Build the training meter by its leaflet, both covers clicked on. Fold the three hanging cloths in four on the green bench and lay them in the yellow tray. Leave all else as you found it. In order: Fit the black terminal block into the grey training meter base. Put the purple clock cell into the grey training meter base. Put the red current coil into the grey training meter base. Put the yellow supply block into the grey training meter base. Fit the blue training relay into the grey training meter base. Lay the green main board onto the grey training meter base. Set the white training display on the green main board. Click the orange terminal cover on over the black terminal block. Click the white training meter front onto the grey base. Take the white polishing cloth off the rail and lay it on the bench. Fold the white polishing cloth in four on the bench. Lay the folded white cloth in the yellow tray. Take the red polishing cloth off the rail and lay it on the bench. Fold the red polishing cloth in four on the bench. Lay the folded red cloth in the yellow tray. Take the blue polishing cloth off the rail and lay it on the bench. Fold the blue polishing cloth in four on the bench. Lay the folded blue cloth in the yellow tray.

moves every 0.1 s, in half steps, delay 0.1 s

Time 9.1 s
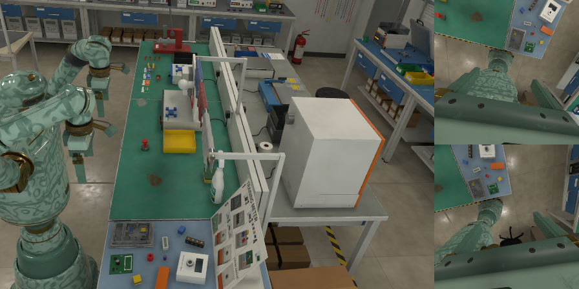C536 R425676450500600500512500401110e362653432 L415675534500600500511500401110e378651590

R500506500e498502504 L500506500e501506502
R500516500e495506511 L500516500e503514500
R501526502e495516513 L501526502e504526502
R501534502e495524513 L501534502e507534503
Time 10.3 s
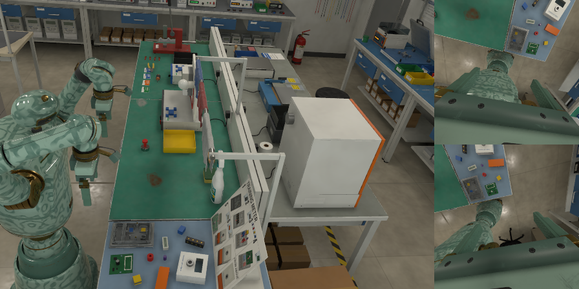C536 R426698450499600500512500401110e360669436 L416698535499600499511500401110e383670594

R500538500e498538504 L497538500e512540506
R498540501e500540503 L498542501e513540508
R498542501e500542503 L500542500e513540508
R500540500e500542503 L500540500e512540506
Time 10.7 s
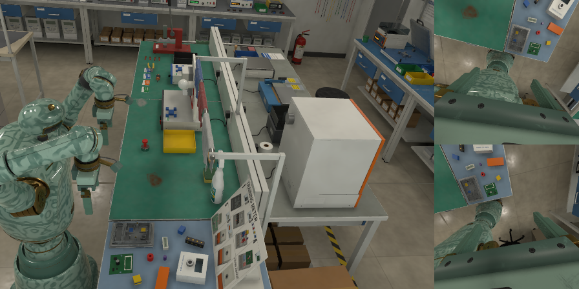C536 R426708450499600500512500401110e360680437 L416708535499600499511500401110e387680596

R500540500e500544500 L500540500e515542507
R498540501e502544499 L498540501e513540505
R498538501e501544502 L500538500e512540506
R500538500e501544502 L500538500e513540505
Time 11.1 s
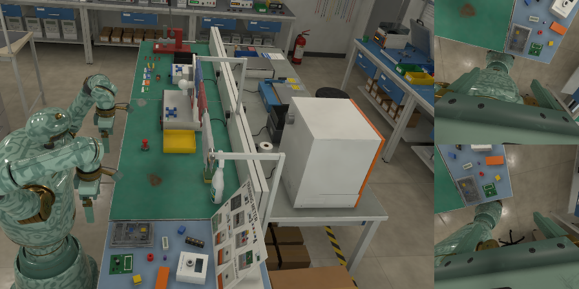C536 R426716450499600500513500401110e360687437 L416715535499600500511500401110e389687597

R499540498e500544500 L497540500e515542507
R499542498e500546500 L498542501e515540507
R498542501e502546499 L498542501e515542507
R498542501e502548499 L497542500e516542506
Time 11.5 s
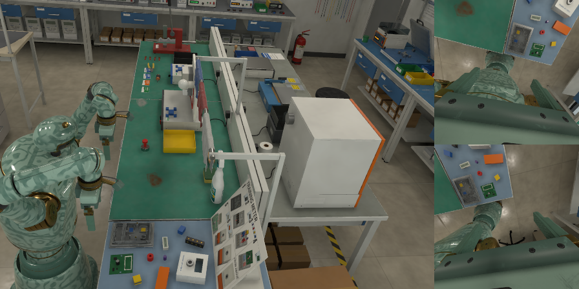C536 R426724450499600500512500401110e360696437 L416724535499600499511500401110e392695598

R497540500e500546500 L497538500e515542504
R497540500e500546500 L497540500e515540504
R496538501e500546500 L496540501e516540506
R496534501e500546503 L496536501499500498500e512540504
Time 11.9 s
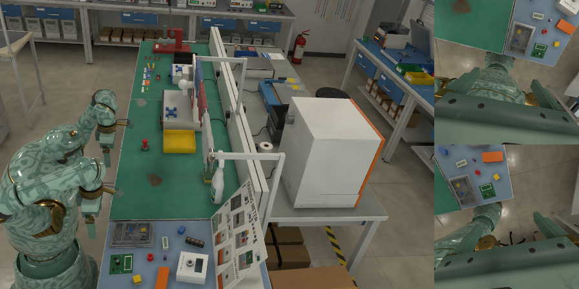C536 R426733450499600500513500401110e361706436 L416733535499600500511500401110e395704599

R496526501502500499500e498542511 L496526501e506536498
R496516501e497528510 L494516499502500499500e503524498
R494506499499500498500e495512503 L494506499502500499500e500510497
R494500499 L494500499
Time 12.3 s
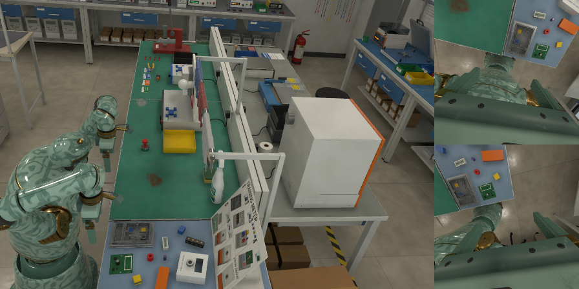C536 R425738450500600500513500401110e360714438 L415738535500600500511500401110e397711599

hold
hold
hold
hold
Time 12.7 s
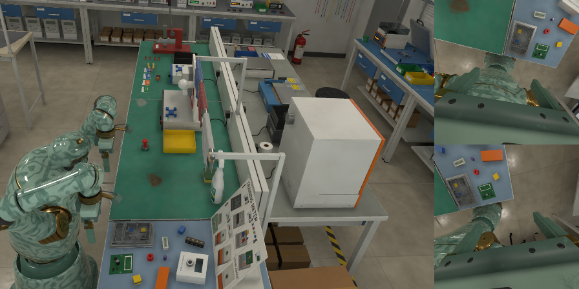C536 R425738450500600500513500401110e360714438 L415738534500600500511500401110e397711599

R496492501e497494500 L496492501e497494500
R494476499e493478497 L494476499499500498500e492478499
R492458499500500497500e492460499 L492458499e483462497
R493446500e492448503 L493448500e477454492
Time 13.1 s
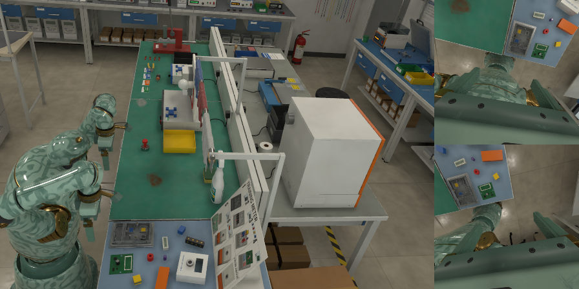C536 R424735450500600500512500401110e359712438 L414734534501600499511499401110e396709599

R496446501e497446507 L497446500e475452489
R501454502e500450503 L501452502e480456489
R503458500e502454499 L503458500e485460493
R503460500e502454499 L503460500e488462494
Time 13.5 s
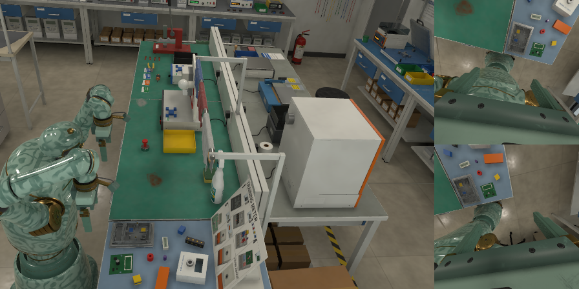C536 R423724450501600500512500401110e358702439 L413723534501600499511499401110e391700597

R503464500500500500500e503456498 L503466500e492462496
R506478501e505464489 L506480501e498470501
R506494501500500503500 L506494501501500502500
hold
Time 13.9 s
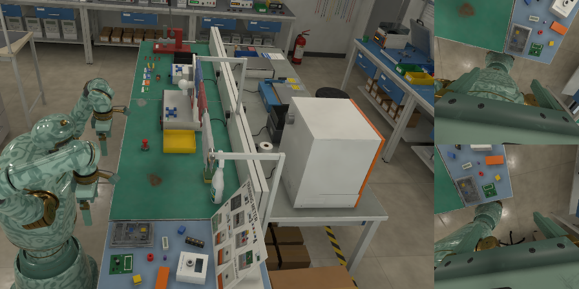C536 R424718450500600500512500401110e358693438 L414717534501600499511499401110e389692597

R500502500500500500500
hold
hold
hold
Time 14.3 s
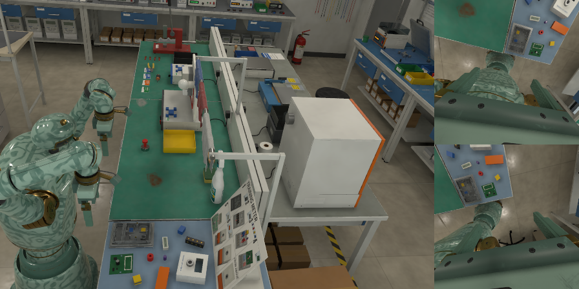C536 R425718450500600500513500401110e359692438 L414718534500600500511500401110e389692597

R500500500502496499500
R500502500504490499500
R498504501508482497500e494506492 L498498501
R500508503511474495500e492508489
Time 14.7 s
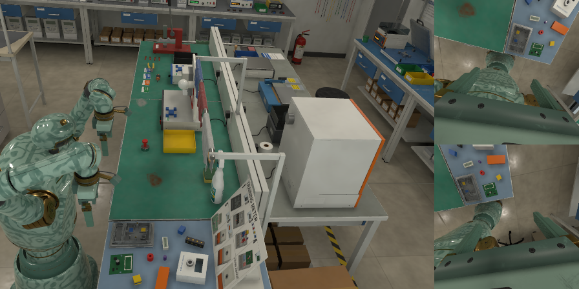C536 R425719450500600502517502402110e359693437 L414718534500600500511500401110e389692596

R501512504514466492500e490512483
R503514508519458489500e489516478
R505516511521452485500e485520476
R506516515525446480500e486524473
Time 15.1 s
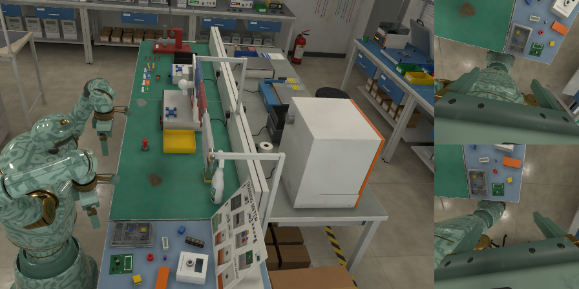C536 R425721451505599514543511410110e357695434 L415718535500600500511500401110e389692597

R508514521529440475500e485528469
R510512527533436467500e486532466
R512508534535434460500e485536464
R513500540539432451500e485540462
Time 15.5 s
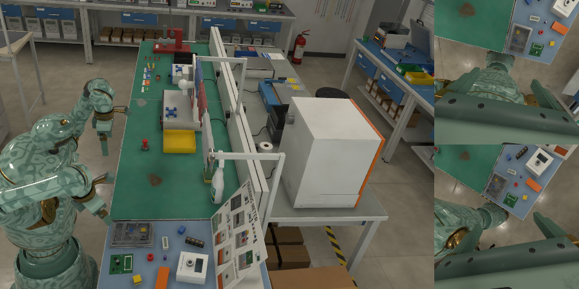C536 R428725457514589543584513447110e353703426 L414718534500600500511500401110e389692597

R515492546542434441500e487544460
R514482551544438434500e488548459
R515468553548444426500e492554461
R518456549551452420500e497558461
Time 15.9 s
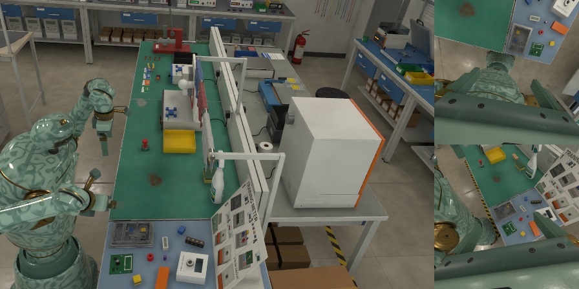C536 R431723466521566572598484485110e351710419 L414718534500600500511500401110e389692597

R520444545552464414500e499562461
R521434537555476412500e505562462
R523428525556490413500e510566466
R529428514554504417500e517568468
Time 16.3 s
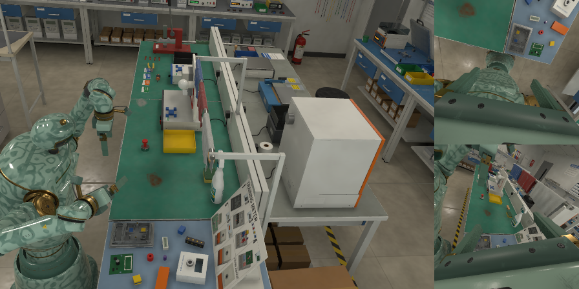C536 R436709475529511595568428487110e352725410 L414718534500600500511500401110e389692597

R537434503551518427500e524568471
R544444493549528441500e529566475
R554462486544536459500e537564479
R567486487538538481500e543566482
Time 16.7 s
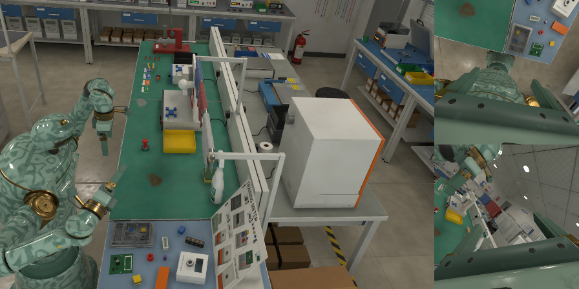C536 R444698475538469587530416456110e356736405 L414718534500600500511500401110e389692597

R579514493535534507500e552562487
R589544505533524536500e559558493
R595576523531510564500e567554497
R592606550534492589500
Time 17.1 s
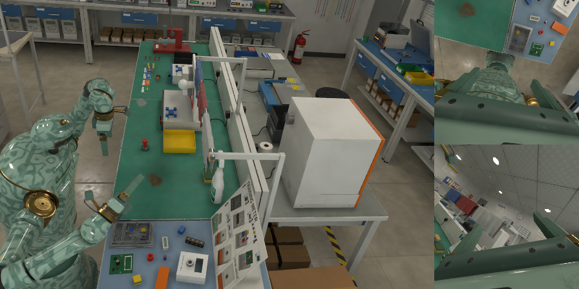C536 R461704474560456567527432432110e367749403 L414718534500600500511500401110e389692597

R577628578538478608500
R553644599536472624500e586528517
R524650613531470630500e582510523
R492642613520474628500e578494528
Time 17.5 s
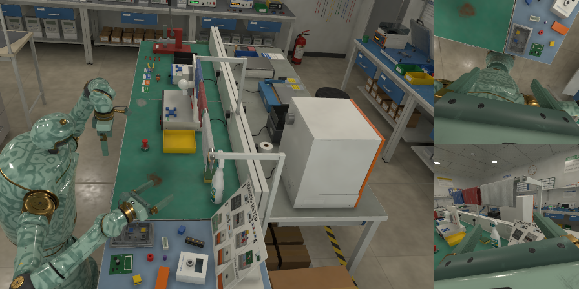C536 R475735495569499572572502431110e388757406 L415718534500600500511500401110e389691597

R464634601505480621500e572488530
R445620581492486609500e564480531
R433604555478492594500e554472531
R430584530468498579500e544464528
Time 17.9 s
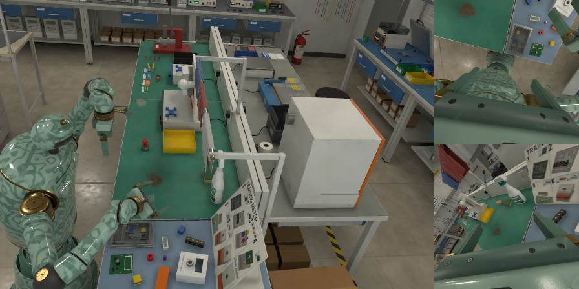C536 R467758511546542578558552437110e399755411 L415718535500600500511500401110e389692597

R433570509460500565500
R439556490458502555500
R445542475457504543500
R451530466455506534500
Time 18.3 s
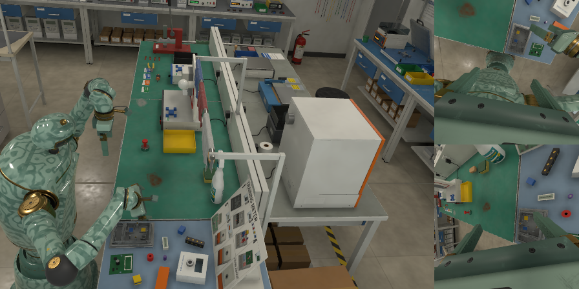C536 R453772512520577561533554422110e407748417 L415718535500600500511500401110e389692597

R458520461456508528500e512456521 Le498500501
R464512457459508522500
R470506455461508518500
R477500457465506513500
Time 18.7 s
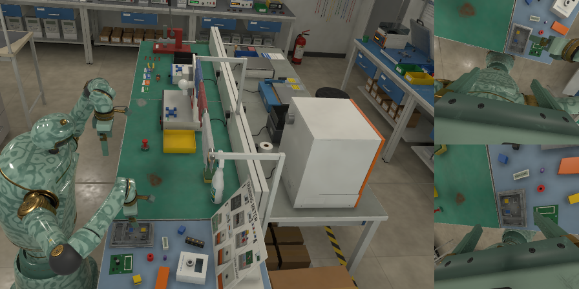C536 R445776504507594535519533408110e410740421 L415718535500600500511500401110e389691597

R481496459467506509500
R486494463470506506500
R490492468475506506500
R490492473478504503500
